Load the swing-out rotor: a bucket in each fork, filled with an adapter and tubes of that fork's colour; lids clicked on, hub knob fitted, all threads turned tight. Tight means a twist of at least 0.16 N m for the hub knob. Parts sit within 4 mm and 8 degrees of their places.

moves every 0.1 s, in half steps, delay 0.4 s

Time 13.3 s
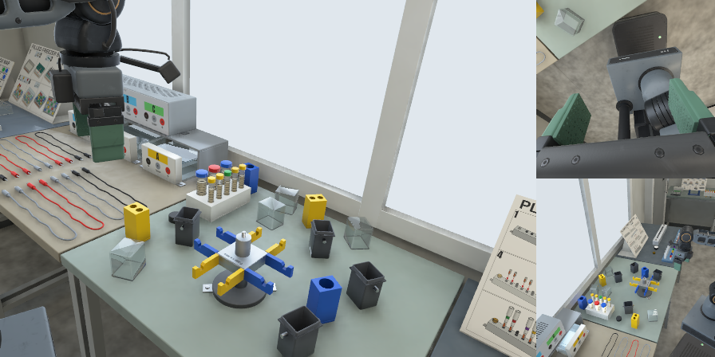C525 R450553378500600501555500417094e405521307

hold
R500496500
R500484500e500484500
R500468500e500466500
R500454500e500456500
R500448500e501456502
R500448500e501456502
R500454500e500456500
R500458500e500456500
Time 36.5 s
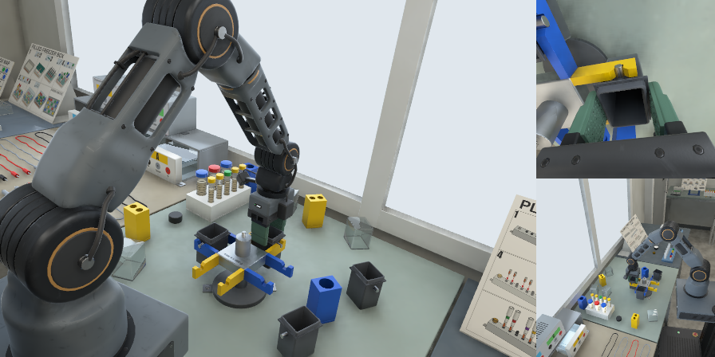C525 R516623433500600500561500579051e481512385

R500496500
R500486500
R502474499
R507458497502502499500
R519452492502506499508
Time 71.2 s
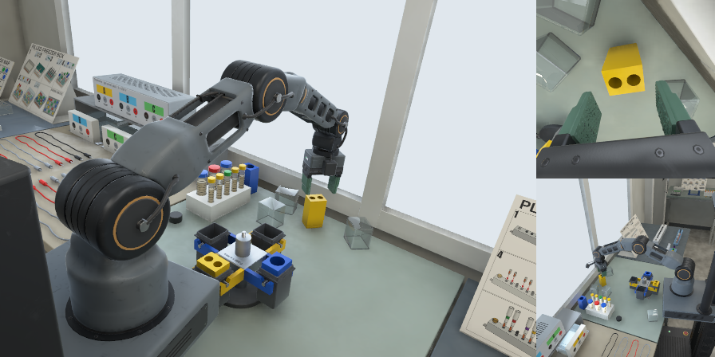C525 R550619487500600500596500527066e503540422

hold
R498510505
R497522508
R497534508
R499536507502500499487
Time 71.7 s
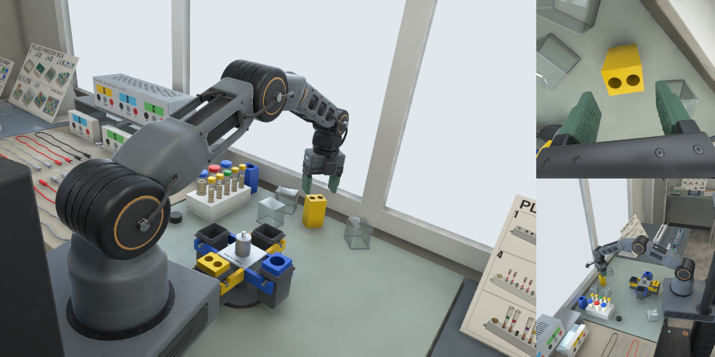C525 R550619486500600500596500527066e503539421

R498532505
R499522503
hold
R500504500
hold
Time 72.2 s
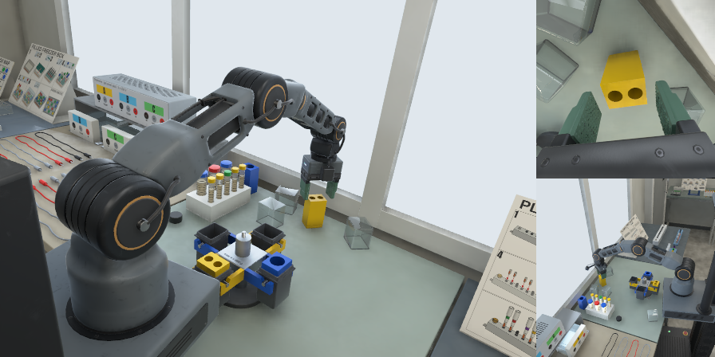C525 R549626488500600500596500527066e503544423

R500500500500500500485
hold
hold
hold
hold
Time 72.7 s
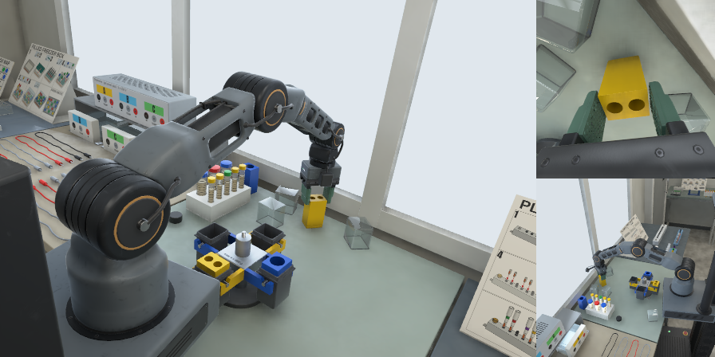C525 R549628488500600501596499527049e503545424

hold
R499484498
R496468495
R482454482500510500500
R465450462500522500500
R445442438500534500500
R429438421501542502500
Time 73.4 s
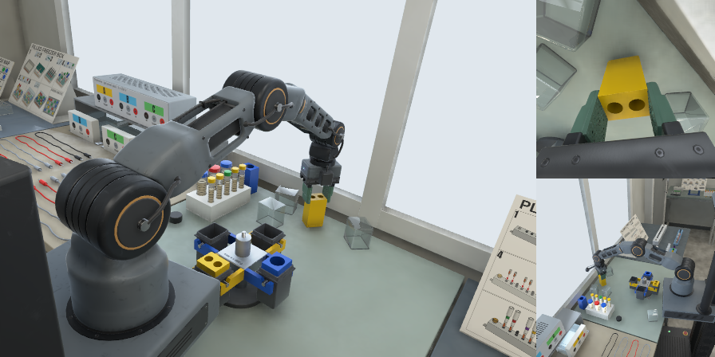C525 R549625488500600501596500527048e503543423

R419436412499548503500
R417436407498550501500
R417436407498550501500
R417438408498550501500
R422450415499548503500
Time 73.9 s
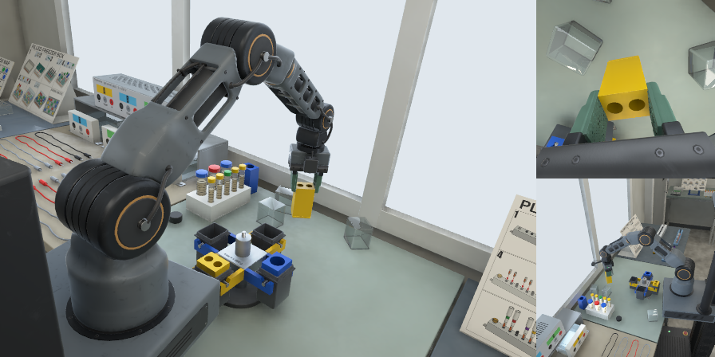C525 R534610472500600501600500495048e492517410

R430464423499544503500
R443480435498536501500
R455490449498528501500
R469498467498520501500
R481500480500512500500
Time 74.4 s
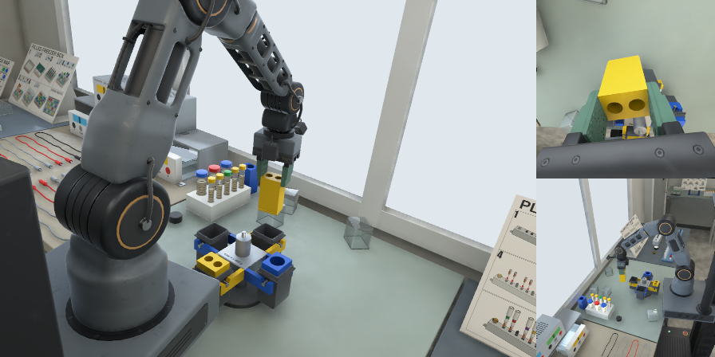C525 R512595447500600501587500450048e475498389

R492500490500506500500
hold
hold
hold
R510500494
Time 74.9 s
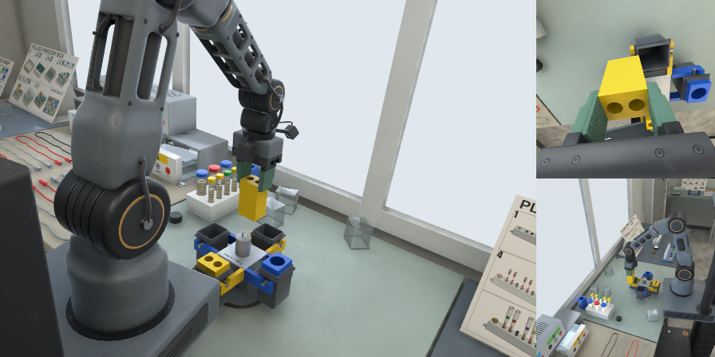C525 R506595440500600501580500439048e470495381

R522502485
R535504475
R544506469
R539510473498498501500
R527516482
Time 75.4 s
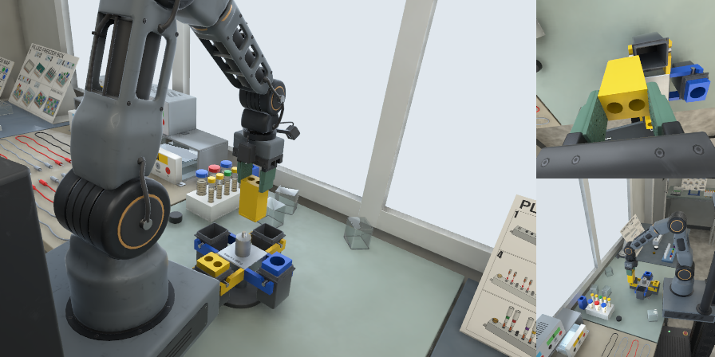C525 R509595438500600501580500439048e470495381

R514522492
R504528498
R500538500
R500548500
R500556500
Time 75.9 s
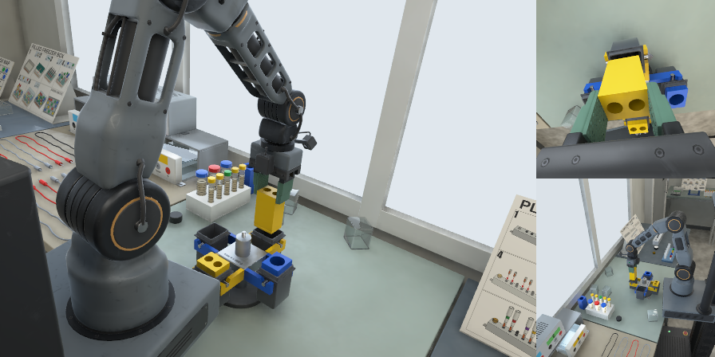C525 R516600433500600500580500440048e474496382

R500558500
R500550500
R500538500
R499526498
R499520498
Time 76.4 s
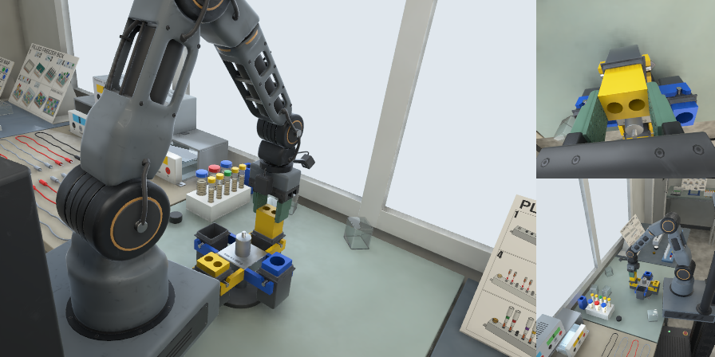C525 R516612433500600500580500440048e480499389

hold
R500502500
hold
hold
R500500500500500500511
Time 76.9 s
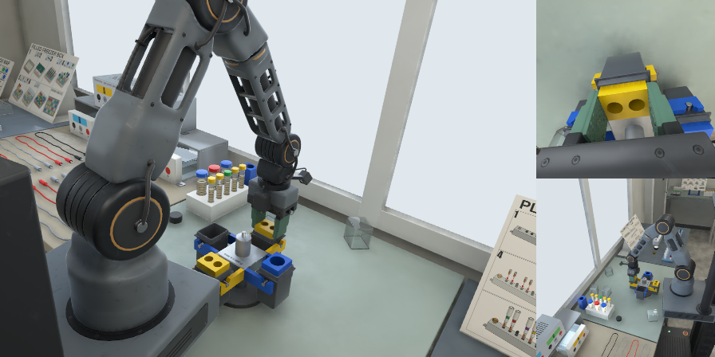C525 R516619433500600500580500440048e483502393

hold
hold
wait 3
R500492500
R500480500
R498466505
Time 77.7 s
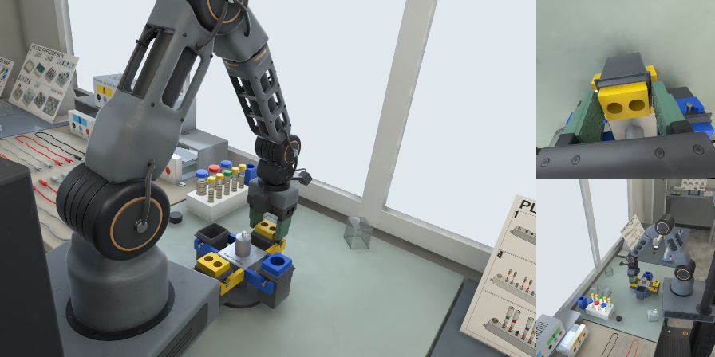C525 R516619433500600500580500440059e483502393

R497456514502500499500
R494462537504502498507
R487480568505504496500
R480496599509504494500
R475500618510504494500
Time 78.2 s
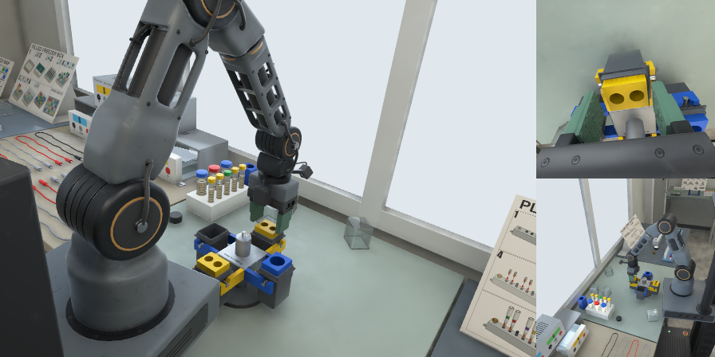C525 R516613434500600500580500440059e480499389

R472500628511504491500
R474500632511504491500
R473500634511504491500
R472498632511504491500
R472498632511504491500
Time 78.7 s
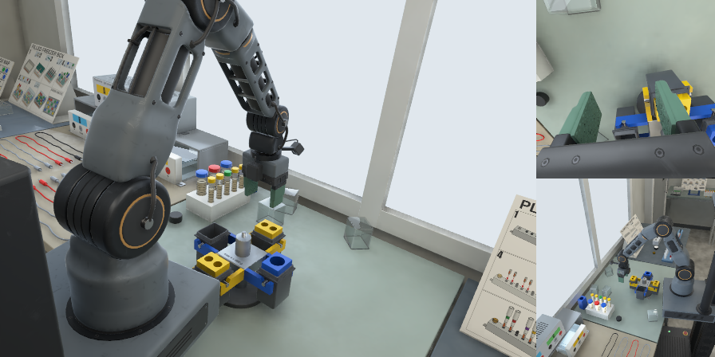C525 R510610460506600507578500437066e478503400

R472500632512504493500
R474500632511504491500
R476500631511504491500
R476500622511504491500
R478502606510504494500
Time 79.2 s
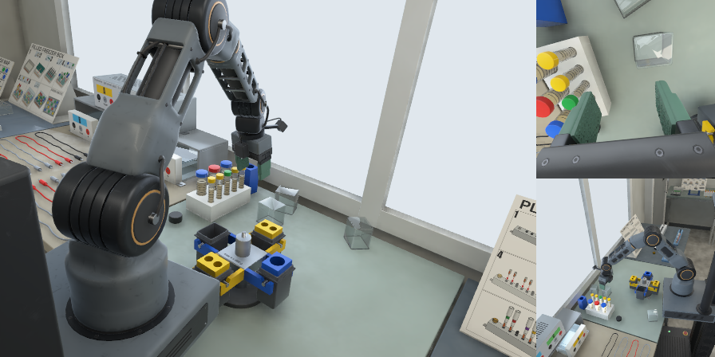C525 R503610495514598516575500434066e476515417

R483512580507502495500
R491528551505502496500
R498536527
R502532510
R503520501
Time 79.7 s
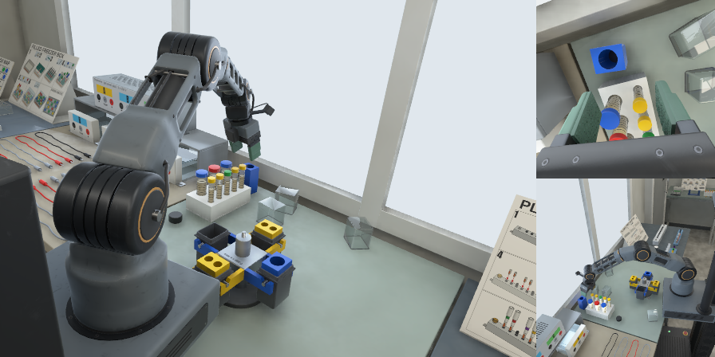C525 R496610523521595523573501432066e472535433

hold
hold
R500500500
hold
R504504505
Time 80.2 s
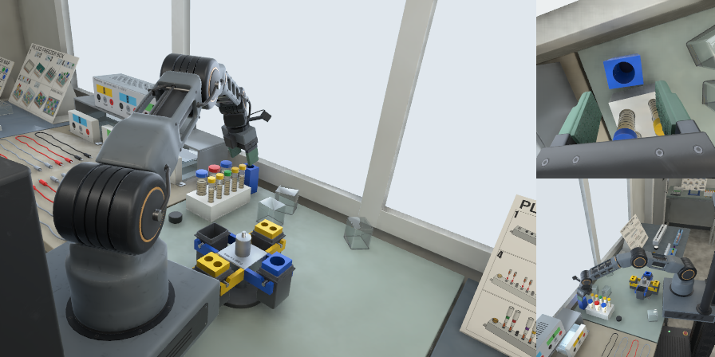C525 R496617527522595524573501431066e472541436

R514510514
R522522523
R527534528
R520536522500500500487
R509532511
R503520503
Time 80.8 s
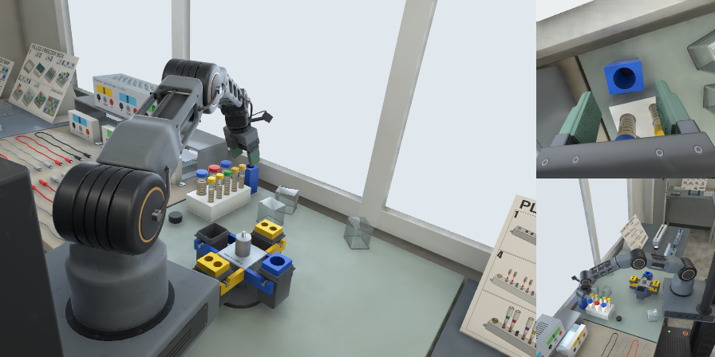C525 R498619529522595524573501431066e474547437

R500510500
hold
hold
R500498500500500500485
hold
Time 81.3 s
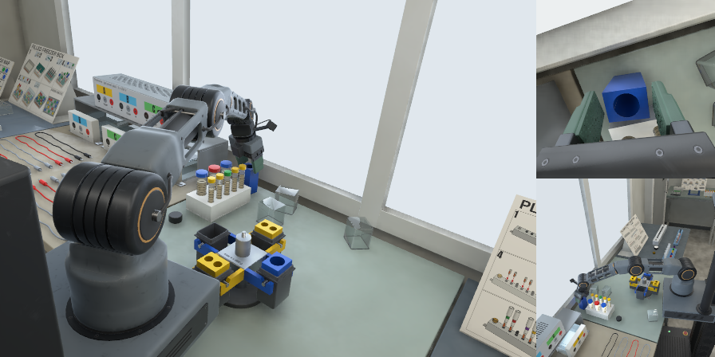C525 R501626532522595524573501431053e475557440

hold
hold
hold
hold
R500486500
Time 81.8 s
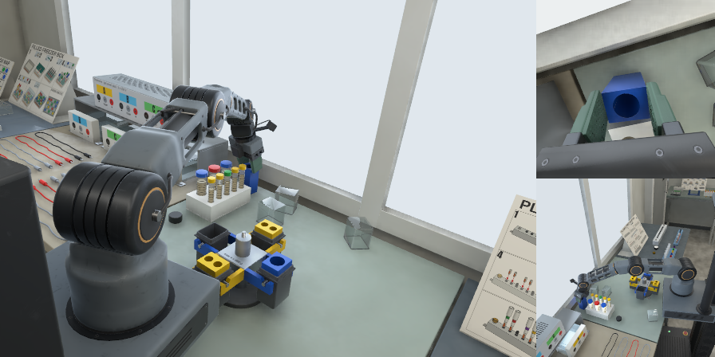C525 R501626532522595524573501431048e475557440

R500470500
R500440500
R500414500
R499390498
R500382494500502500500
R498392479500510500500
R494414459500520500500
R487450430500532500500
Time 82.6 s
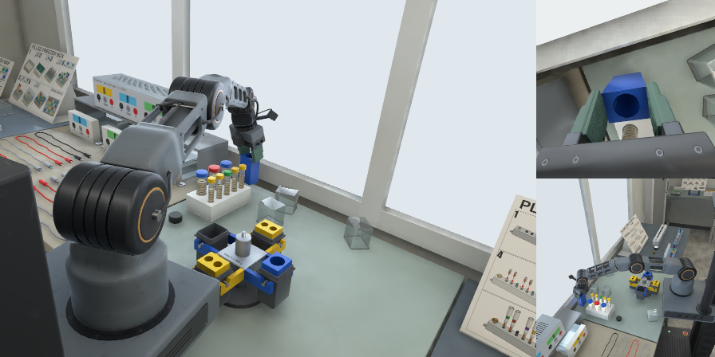C525 R501612533522595524573501431048e475549438

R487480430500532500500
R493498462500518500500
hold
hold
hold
